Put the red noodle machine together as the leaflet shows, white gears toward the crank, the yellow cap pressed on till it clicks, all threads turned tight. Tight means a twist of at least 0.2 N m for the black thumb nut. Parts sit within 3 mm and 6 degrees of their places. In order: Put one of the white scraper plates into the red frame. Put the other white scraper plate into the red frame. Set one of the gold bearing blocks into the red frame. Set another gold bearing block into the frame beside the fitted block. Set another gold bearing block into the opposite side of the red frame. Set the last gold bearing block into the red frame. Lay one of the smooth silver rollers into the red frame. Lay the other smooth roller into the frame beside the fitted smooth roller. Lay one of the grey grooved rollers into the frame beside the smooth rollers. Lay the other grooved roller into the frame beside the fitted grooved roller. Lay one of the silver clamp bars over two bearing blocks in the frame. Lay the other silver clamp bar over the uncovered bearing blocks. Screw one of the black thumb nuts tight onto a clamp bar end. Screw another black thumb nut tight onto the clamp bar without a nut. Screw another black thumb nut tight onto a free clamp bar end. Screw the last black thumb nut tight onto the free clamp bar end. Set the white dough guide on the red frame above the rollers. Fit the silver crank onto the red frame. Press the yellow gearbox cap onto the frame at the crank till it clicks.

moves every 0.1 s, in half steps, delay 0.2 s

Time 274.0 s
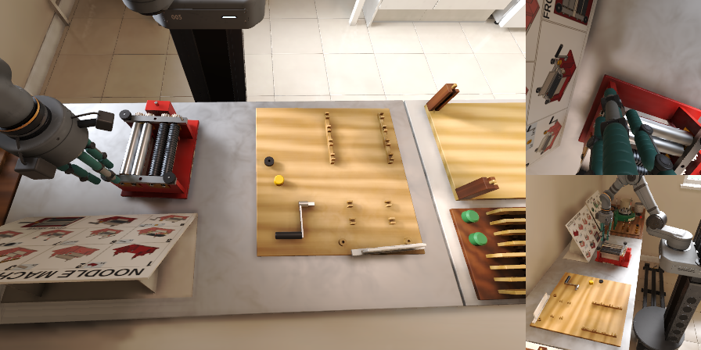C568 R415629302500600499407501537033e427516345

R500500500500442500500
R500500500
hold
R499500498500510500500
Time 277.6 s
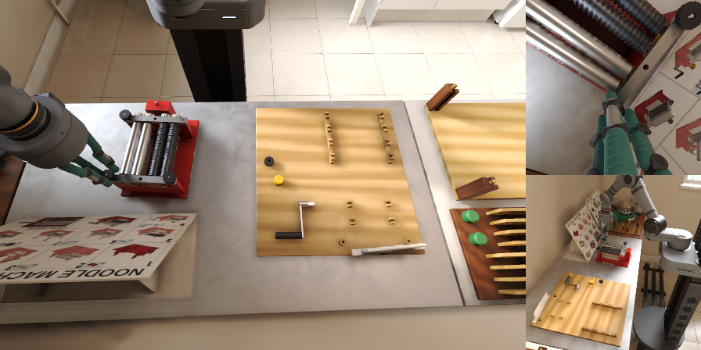C568 R415629302501600500597499476025e434518343

hold
hold
R498500501500500500510
hold
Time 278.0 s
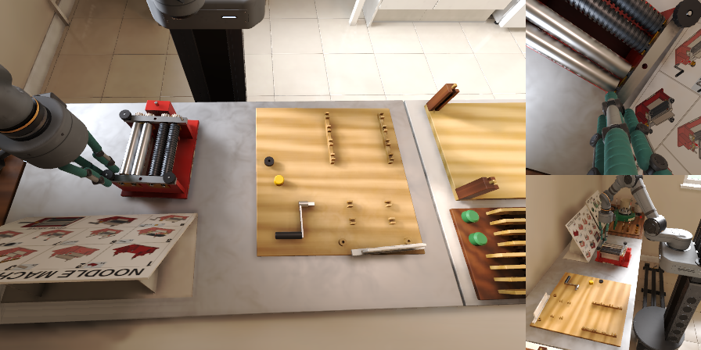C568 R415629302500600500596499473024e435519343

R500500500
hold
R502496499
R500482500
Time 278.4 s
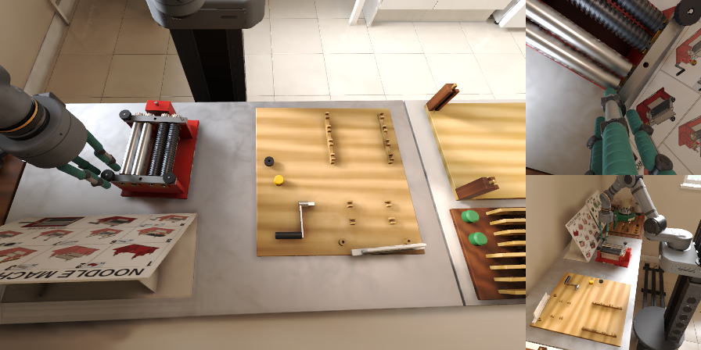C568 R414629302500600500596499472034e435519343

R500466500
R500452500
R500448500
R502466499
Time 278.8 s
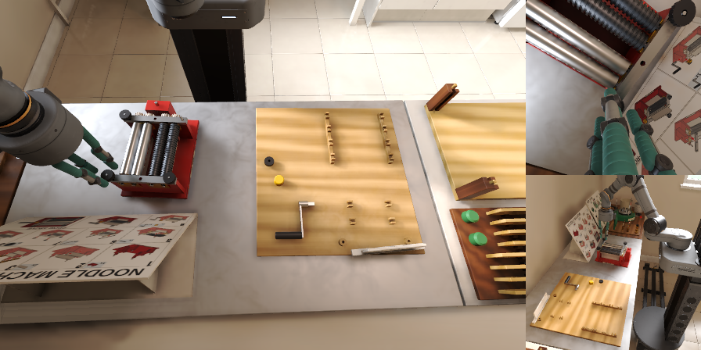C568 R415625302500600500596499473034e435517345

R500488500
R500500500
hold
hold
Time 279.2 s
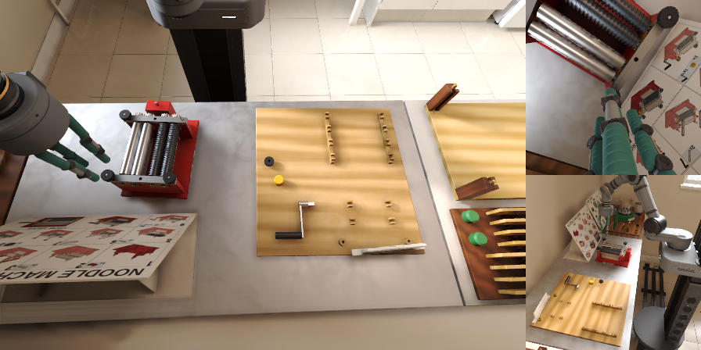C568 R415617302500600500596499473034e437514348

hold
B500503500
B500509500
B500519500
B500529500
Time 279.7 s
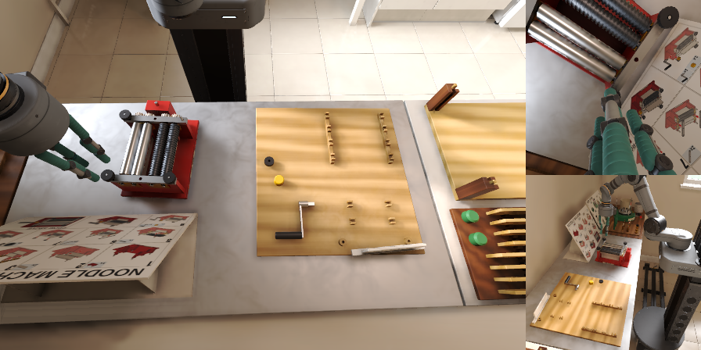C568 R415618302501600500596499473034e437514348

B500538500
B500546500
B500553501
B500559501
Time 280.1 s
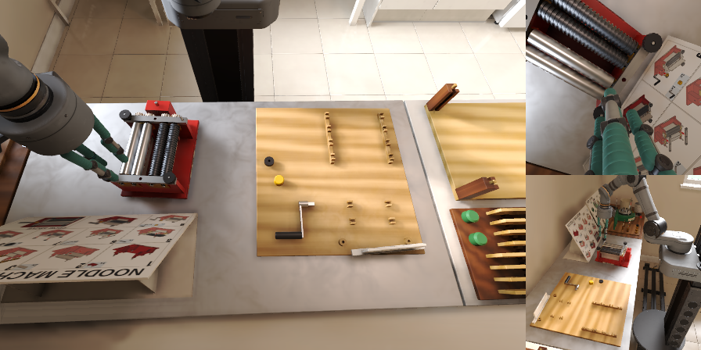C568 R427618303501600500596499473034e448514348

B500563500
B500566500
B500567500
B500567500
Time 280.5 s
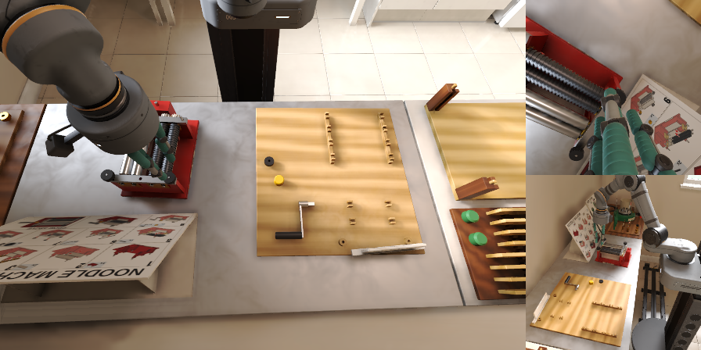C568 R452618304501600500596499473034e474514349

B500566500
B500563501
B501558501
B501551500
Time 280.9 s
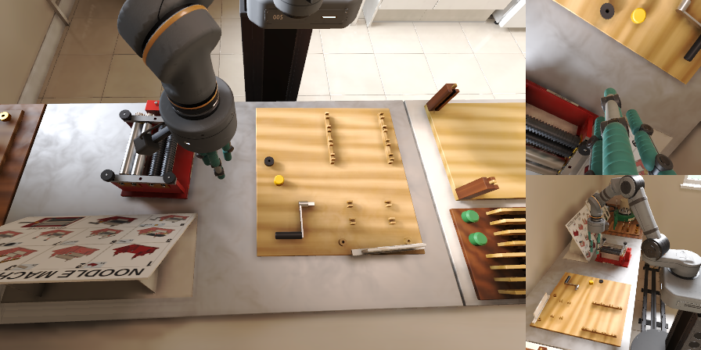C568 R482618305500600500596500473034e504514350

B500545500
B500537500
B500528500
B500519500
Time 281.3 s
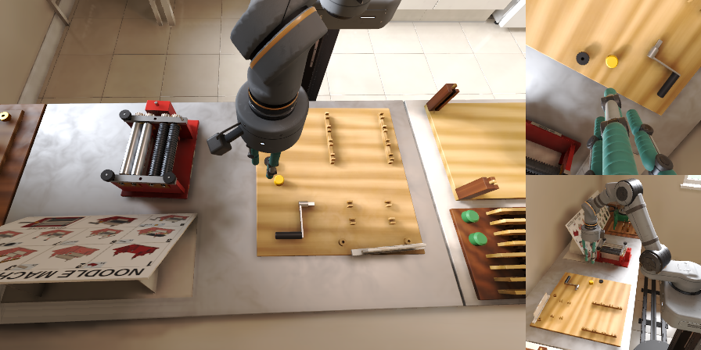C568 R506618305500600500596500473034e527514351

B500509500
hold
hold
R496504505500476500503 B500500500
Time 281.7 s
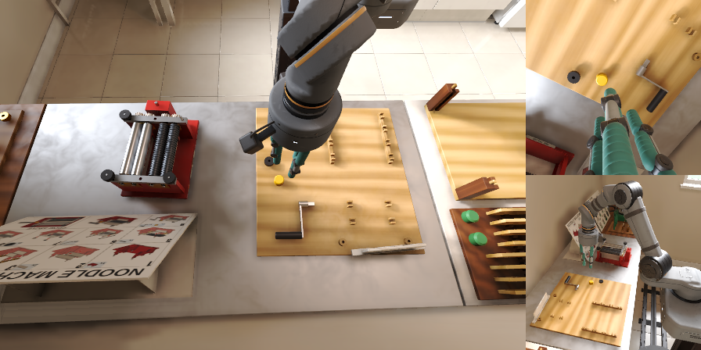C568 R515617306500600500596500473034e536514351

R496510509500452500500
R496510512500442500500
R494510513500442500500
R492510514500444500500
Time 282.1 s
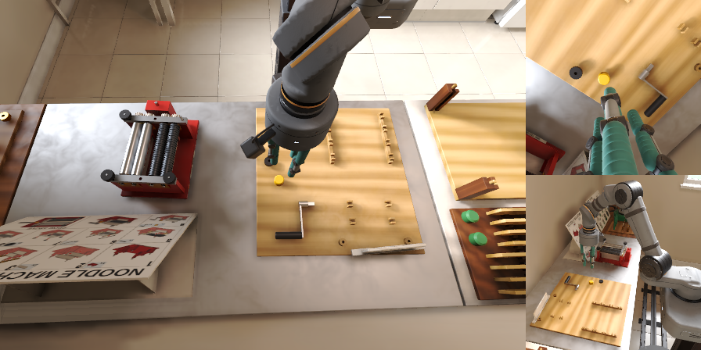C568 R514619307500600500600500490037e535514351

R493510511500442500500
R496512512500442500500
R494512513500444500500
R494510513500444500500
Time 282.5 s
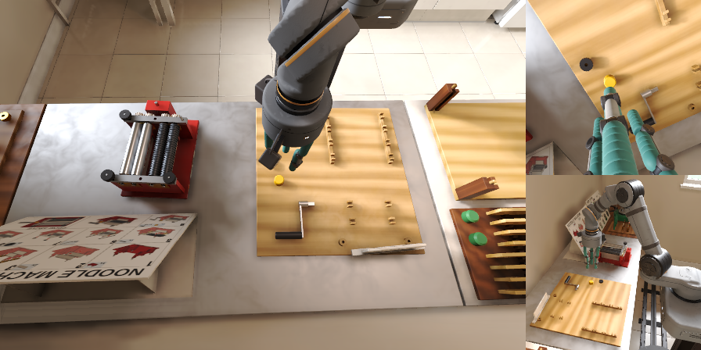C568 R513621309500600500596500529037e534513352

R494510513500442500500
R493510511500442500500
R493510511500444500500
R493510511500444500500
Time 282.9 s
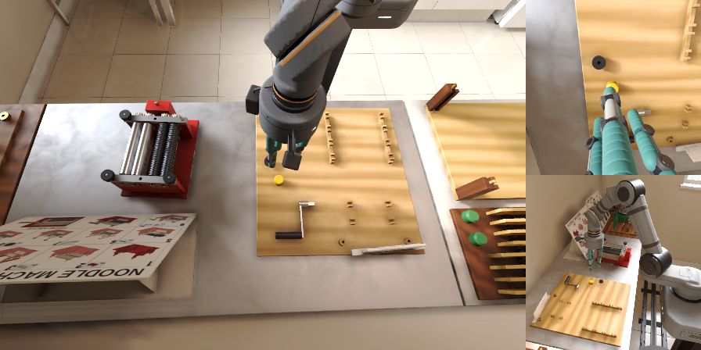C568 R511623312500600500570500571037e532513353

R494510513500442500500
R494510513500442500500
R493510511500444500500
R493512511502444499500
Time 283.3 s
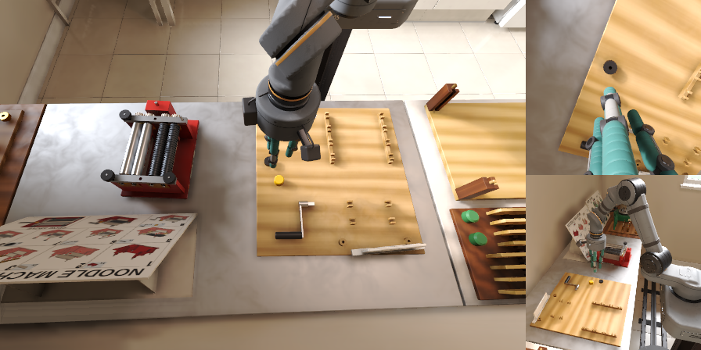C568 R510626315500600500533500594037e529513354

R494512513502444499500
R494510513499444498500
R494510513499442498500
R494510513500442500500
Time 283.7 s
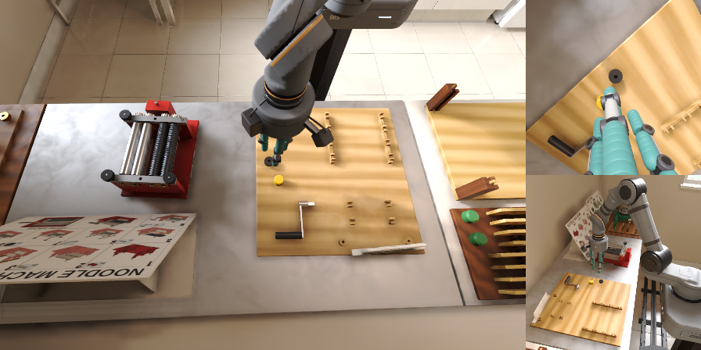C568 R509628318500600501491499600037e527513354

R493510511500444500500
R493510511500444500500
R494514513500446500500
R495520510500454500500
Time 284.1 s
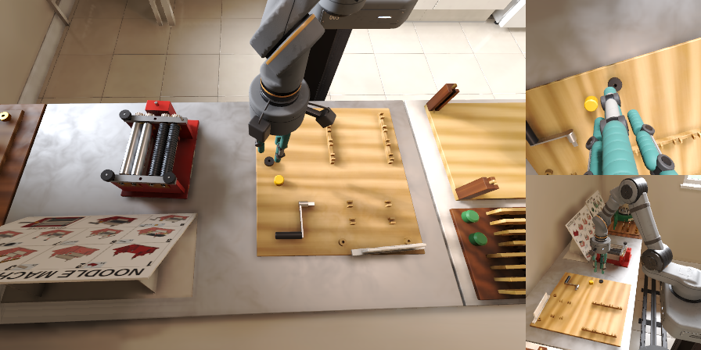C568 R507630320500600500449500586037e524512355

R498528508500464500500
R498526504500480500500
R498520501
R500510500
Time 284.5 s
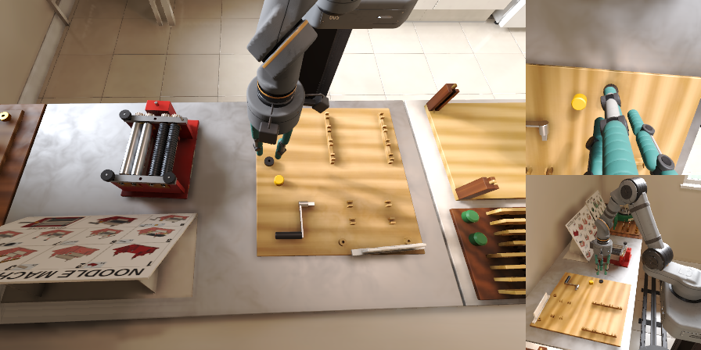C568 R506634322500600500424500565037e521514354

hold
hold
hold
hold
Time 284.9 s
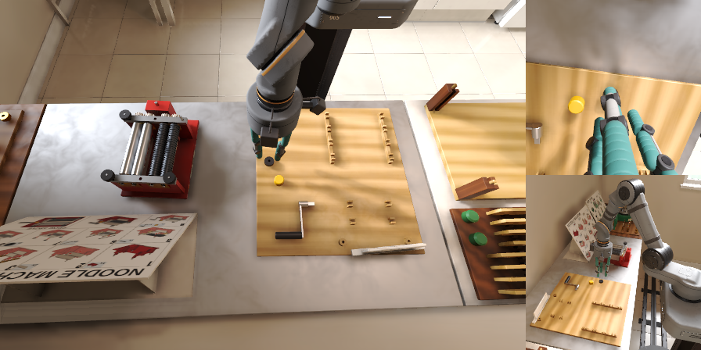C568 R506638323500600500421500561037e520515352

R504522500
R506546499
R503554498
R500548500
R498534501
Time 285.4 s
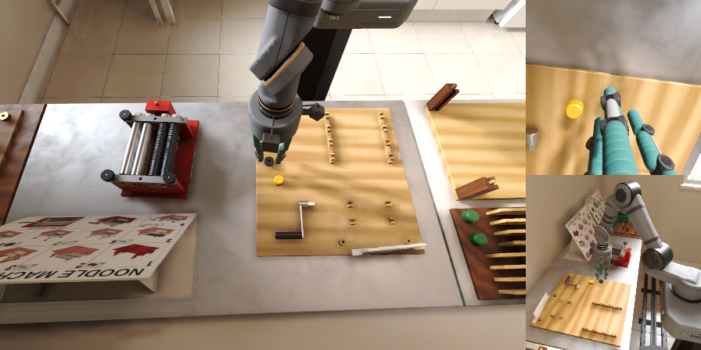C568 R507644322500600500421500561037e519518349

R500522500500500500500
R500512500
hold
hold
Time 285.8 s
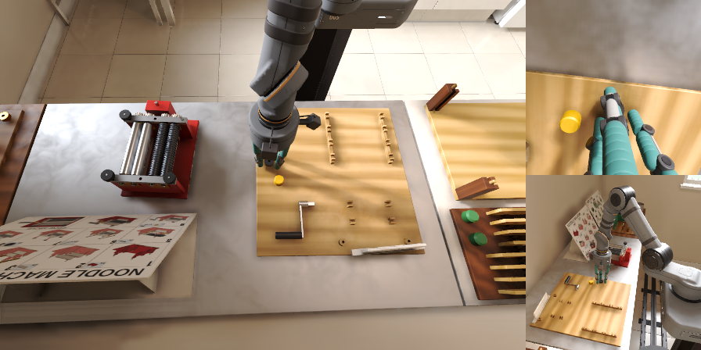C568 R507651322500600500421500561037e517523344

R500498500500500500483
R500500500
hold
hold
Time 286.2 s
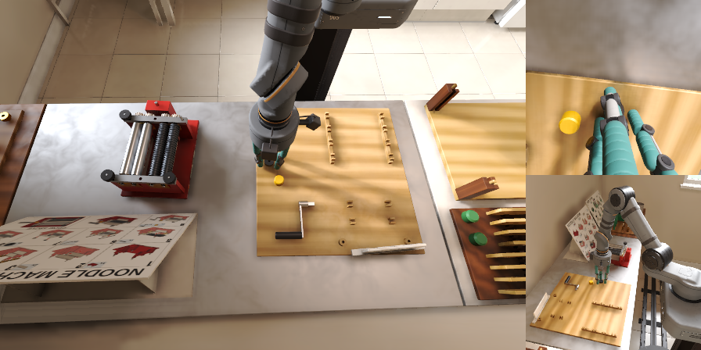C568 R506651322500600500421500561035e517524343

hold
hold
R500500500500500500495
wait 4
R498478501500498500500
R494460501500492500500
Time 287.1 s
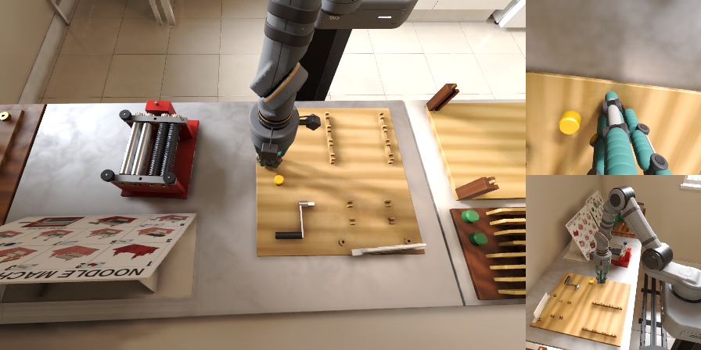C568 R506651322500600500421500561024e517524343

R483460506500478500500
R469468510500462500500
R460476511499450498500
R456478513500446500500
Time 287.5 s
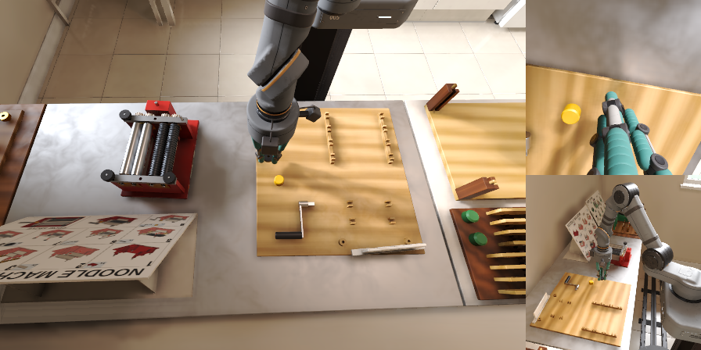C568 R505645323500600500416500554024e517519348

R456478516500444500500
R456480516500444500500
R455480514500444500500
R456478516500444500500
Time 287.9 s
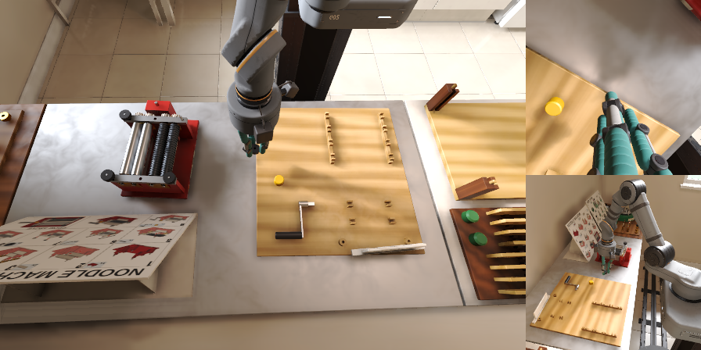C568 R496639326500600500401500517024e511516354

R456478516500444500500
R454478517500444500500
R456480516500444500500
R455480514500444500500
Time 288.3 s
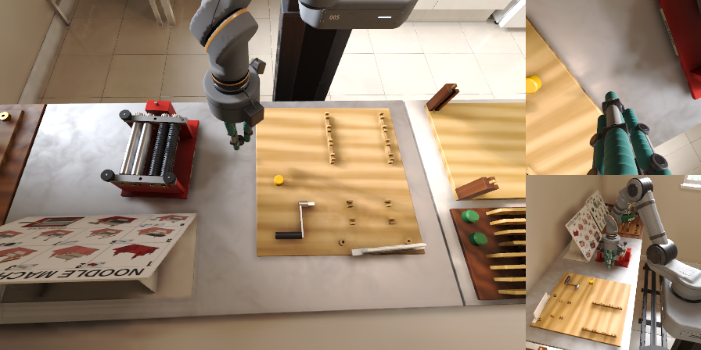C568 R486635329500600499403500475024e505515360

R456480516501444502500
R456478516501444502500
R455478514500442500500
R455478514500442500500
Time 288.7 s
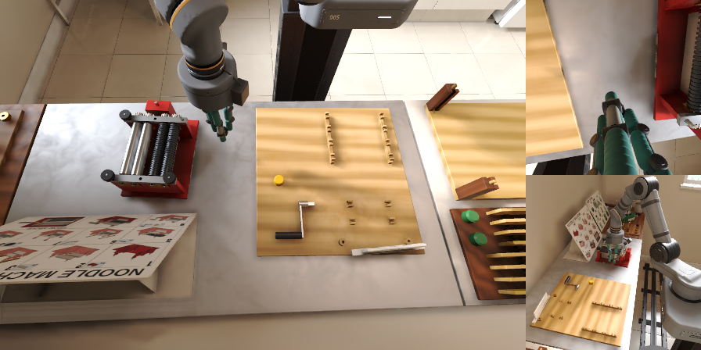C568 R476630333500600500423500437024e500514366

R456480516498444501500
R456480516498444501500
R456478516500444500500
R456478516500444500500
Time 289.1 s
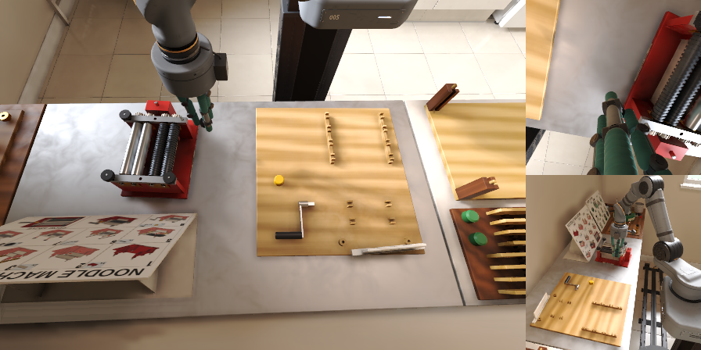C568 R466625336500600499456499410024e495514371

R455480514500444500500
R457484515500446500500
R467502511498458501500
R478520506498472501500
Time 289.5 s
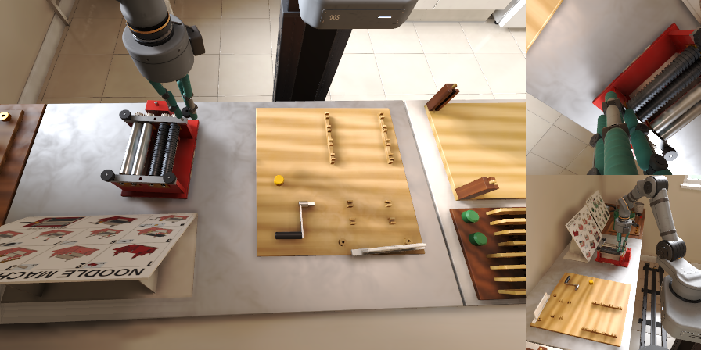C568 R456620340500600499498499400024e490514376

R489524502501486502500
R497518499
R500510500
hold
